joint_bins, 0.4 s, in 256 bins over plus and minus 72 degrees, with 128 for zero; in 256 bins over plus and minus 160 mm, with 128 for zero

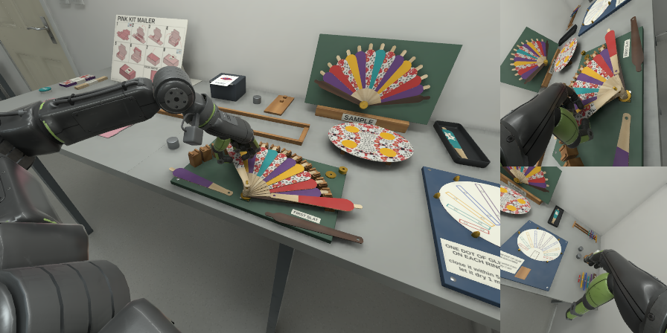R joints 143 63 -97 85 97 -98 22, 440 -385 1163, 0 0 -100, 100 0 0, 96, tips 15 -12 123, 21 106 124, 4 106 125, -13 107 122, -28 104 102. L joints 129 85 -117 120 95 -60 -6, 423 323 912, 12 9 -99, -77 64 -3, 11, tips 17 -28 106, 18 -63 107, 7 -44 69, -10 -41 62, -21 -40 56. Torso joints 273. Base. Head 35 40. Camera 90 49 1252, 63 44 -64, 58 -82 0

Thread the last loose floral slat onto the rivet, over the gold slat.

128 128 128 128 128 128 128 255 128 128 128 128 128 128 128 128 128 128 128 128 128 128 128 128 128 128 129 128 128 128 24 128 128 128 128 128 128 128 128 128 128 128 128 128 128 128 128 128 128 128 128 128
